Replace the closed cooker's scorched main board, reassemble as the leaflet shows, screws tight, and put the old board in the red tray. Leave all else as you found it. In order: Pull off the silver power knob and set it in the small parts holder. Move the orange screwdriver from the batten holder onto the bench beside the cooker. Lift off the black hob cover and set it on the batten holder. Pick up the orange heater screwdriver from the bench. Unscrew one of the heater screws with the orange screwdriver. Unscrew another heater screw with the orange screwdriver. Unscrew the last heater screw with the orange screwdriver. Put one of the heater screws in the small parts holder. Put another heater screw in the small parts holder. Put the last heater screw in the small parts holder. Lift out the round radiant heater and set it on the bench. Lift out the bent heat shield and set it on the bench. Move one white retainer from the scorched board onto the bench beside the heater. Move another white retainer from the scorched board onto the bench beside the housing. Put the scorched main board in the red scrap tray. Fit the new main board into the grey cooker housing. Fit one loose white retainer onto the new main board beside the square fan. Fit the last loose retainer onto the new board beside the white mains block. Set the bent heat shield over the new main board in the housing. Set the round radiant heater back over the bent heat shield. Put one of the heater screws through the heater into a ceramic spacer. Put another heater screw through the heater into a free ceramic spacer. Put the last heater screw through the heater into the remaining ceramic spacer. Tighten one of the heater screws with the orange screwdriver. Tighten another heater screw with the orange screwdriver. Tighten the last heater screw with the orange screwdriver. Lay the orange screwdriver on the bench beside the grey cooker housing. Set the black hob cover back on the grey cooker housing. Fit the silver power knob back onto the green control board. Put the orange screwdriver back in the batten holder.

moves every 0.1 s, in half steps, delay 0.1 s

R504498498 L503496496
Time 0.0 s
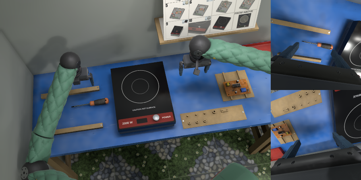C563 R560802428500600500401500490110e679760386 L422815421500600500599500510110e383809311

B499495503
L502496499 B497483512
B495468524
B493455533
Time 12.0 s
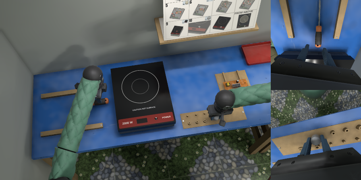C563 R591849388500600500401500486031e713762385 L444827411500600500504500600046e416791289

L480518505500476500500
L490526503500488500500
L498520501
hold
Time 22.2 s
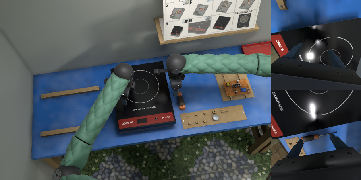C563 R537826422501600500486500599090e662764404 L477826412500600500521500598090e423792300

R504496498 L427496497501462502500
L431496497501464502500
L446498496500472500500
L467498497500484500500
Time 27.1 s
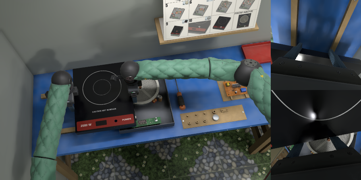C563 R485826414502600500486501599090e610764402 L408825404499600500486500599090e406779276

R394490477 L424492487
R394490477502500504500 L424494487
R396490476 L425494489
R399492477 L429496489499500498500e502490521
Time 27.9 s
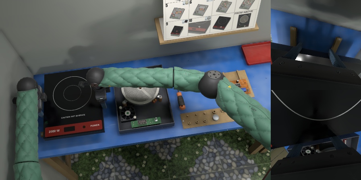C563 R448829408502600499487501599090e573761387 L372829398499600500487500599090e402773273

R478548491 L507550501
R487550491 L515554504
R489544492 L517550503
R488532490 L519538502
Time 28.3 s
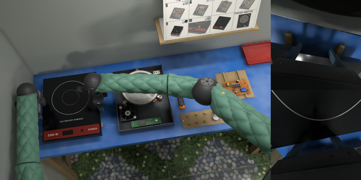C563 R445840408502600499486501599090e568765382 L368840397499600500486500599090e404776274

R489514492 L517520503
R488500490
L519498502
L519498502499500498500
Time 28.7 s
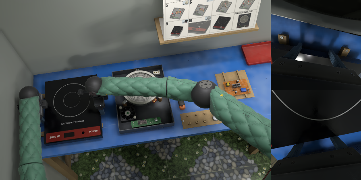C563 R445846408501600500486500599090e567768380 L368846397499600501487499599090e405779275

hold
hold
R501496493 L507498501
R511492495 L498494501
R513470498e493500495 L495476498
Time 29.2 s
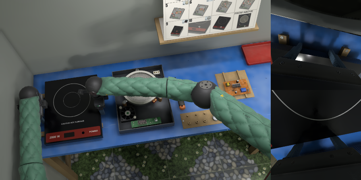C563 R445846407501600500486500599090e567768380 L368846397499600500487499599090e406779275

R512444501 L496450497
R512422496500498500500 L503424496e493476517
R518418500500494500460 L512414496500500500462
R538436503500484500500 L529418499
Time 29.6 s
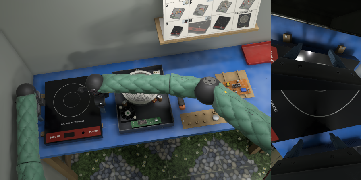C563 R446837407500600500486500599090e572765384 L368838398500600500487500599090e404776275

R559460506500476500500 L552434501
R579482509498468501500 L576448504
R588492509497462499500 L596460503
R589498509499462498500 L603468504
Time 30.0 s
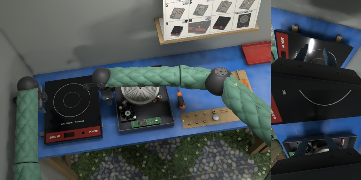C563 R457827409500600501470499595050e584762393 L377824398500600500487500599052e402772273

R589498509500460500500 L606470502e508512516
R589498509500460500500 L606470502e510512520
R589498509499462498500 L606468500e512514523
R589496509499462498500 L606470502
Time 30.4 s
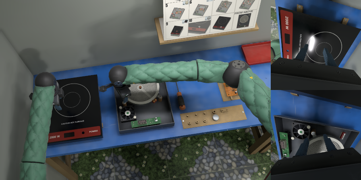C563 R476828411500600501444499583050e602761400 L399818399499600500487500599052e402773272

R590498510497460499500 L605470503
R590496510497460499500e572504513 L606470505
R588498509500462500500 L600470503
R587498508500462500500 L583476500
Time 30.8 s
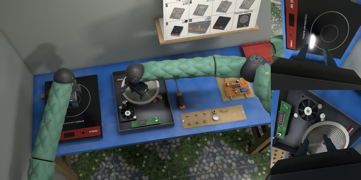C563 R494827413500600500423500564050e621760405 L421812400499600500487500599052e404776275

R589496509500460500500 L560482499
R588496509499462498500 L533490499
R589498509499462498500
R588498509500462500500
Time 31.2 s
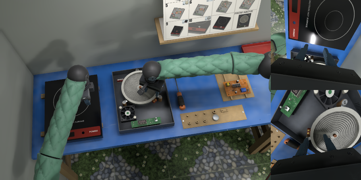C563 R512827415500600501408499539050e638758407 L434809400500600500487500599052e406779279

R589498509500462500500
R589496509499462498500
R589496509499460498500
R588500509500462500500
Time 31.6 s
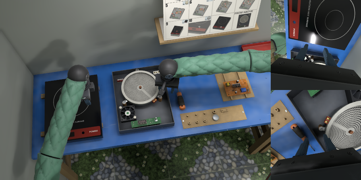C563 R531828417500600501401500512050e656755407 L434809400500600500487500599052e406779279

R581506509500466500500
R556518505500476500500
R530528501499486498500 L502496499
R511522499
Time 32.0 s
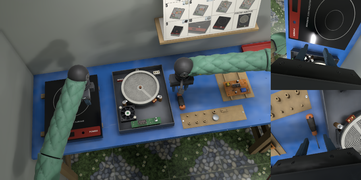C563 R545829419500600501401500490050e671753405 L434809400500600500487500599052e406779279

hold
hold
hold
hold
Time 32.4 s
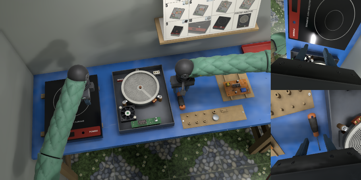C563 R547833420500600500401500486050e671754405 L434809400500600500487500599052e406779279

hold
hold
L503496496
hold
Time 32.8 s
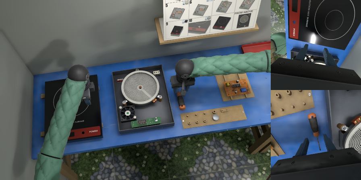C563 R547832420500600500401500486050e671754405 L434809400500600500487500599052e406779279

hold
hold
R504522500501500502494
R504544503
R504552503
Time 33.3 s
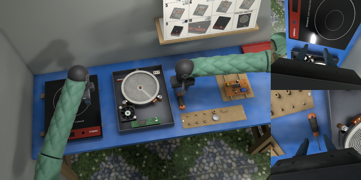C563 R547834420500600501401500486050e671754405 L434809400500600500487500599052e406779279

R501544502
R502540499
R503540496500500500500
R504534498
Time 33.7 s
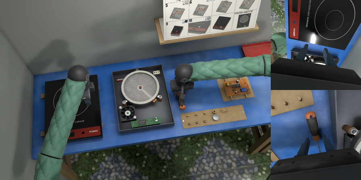C563 R547844420500600500401500486044e670760404 L434809400500600500487500599052e406779279

R504524498
R502512499
hold
hold
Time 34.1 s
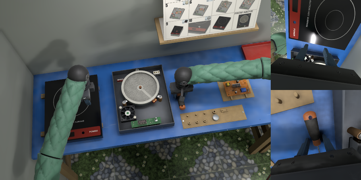C563 R548850420500600500401500486044e669763403 L434809400500600500487500599052e406779279

R502496499500500500460
R502496499500500500460
R502498499500500500460
R504498498500500500460
hold
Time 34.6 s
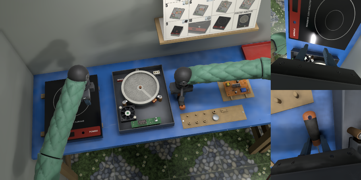C563 R547850420500600500401500486027e669763403 L434809400500600500487500599052e406779279

hold
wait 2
R502464499 L515490499500510496500
R501428497500502500500 L529484499502522490500
R499408498499504503500 L538478499504530487500
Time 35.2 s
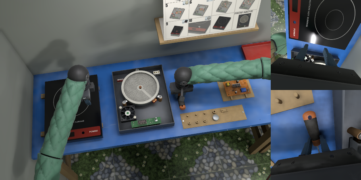C563 R548849420500600500401500486026e669762403 L435808400501600500489500599052e406779279

R495414494500506504500 L541478497506534486500
R490422494498512505500 L544476498505534484500
R485436492497516508500 L544478498505534484500e505502515
R479450490496522511500 L542478499508534485500
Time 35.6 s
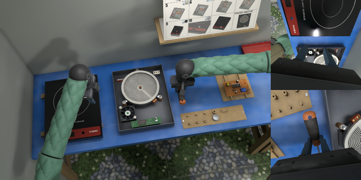C563 R546831420498600500400498491026e672754405 L443804400512599502512497599052e407779279

R471460488496528513500 L542476499508534485500
R468472485495532516500 L544476498510534484500
R467478483494534519500 L544476498511534486500
R467480483493536517500 L544476498512534485500
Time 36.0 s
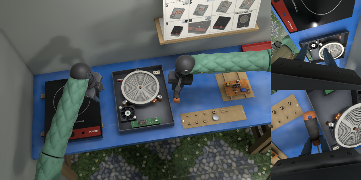C563 R540823418488599498401489510026e672755405 L451800400523597503536488593052e407779280

R467480483491534518500 L542474499512532485500
R465480484490534516500 L544476498512532485500
R465480484488534517500 L545476500515532486500
R465478484488534517500 L543476501517534485500
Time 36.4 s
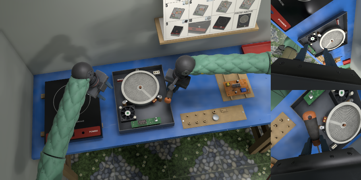C563 R533819414476597497409479536026e672759403 L460796400534594505555476580052e408781281

R465478484487534518500 L542474499517532485500
R467480483486532516500 L541474497516530487500
R467480483486532516500 L543476496518530486500
R465478484484532517500 L544476498520532486500
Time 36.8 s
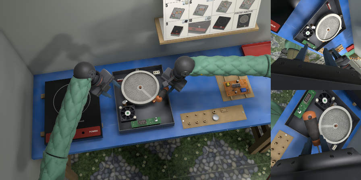C563 R525816411464593495424474559026e671764402 L468791400545589507568461562052e410783282

R465478484481532516500 L544476498520530486500
R465476484481532516500 L542474499521528487500
R467480483481532516500 L542474499522528486500
R468478485481530516500 L542476499522528486500
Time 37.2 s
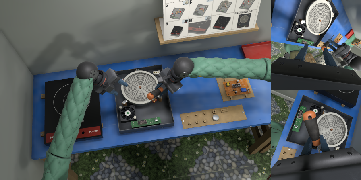C563 R517811408452587493443475578026e669770400 L477787400555583508575446539052e412787283

R467478483479528515500 L542476499522526486500
R467476483477528516500 L535478498520522490500
R467478483477528516500 L526484498514516493500
R467478483476528514500 L515490499
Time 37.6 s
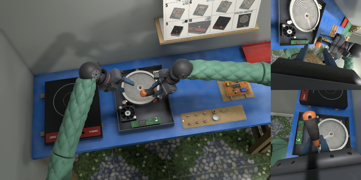C563 R510807405441580491464483592026e667776398 L484783400564576509575435516052e415790284

R468478485478526514500e479528490 L506494499504502498500
R475480486481522512500e483522493
R481484489485516510500 L503496496500500500500
R492490493
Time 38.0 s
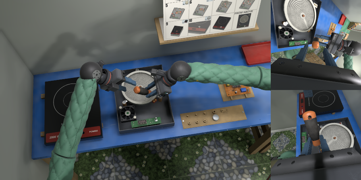C563 R503804402432573491483496598026e665782396 L486782400566575510574433510052e415791285

R498494496496502502500
hold
L502498499
hold
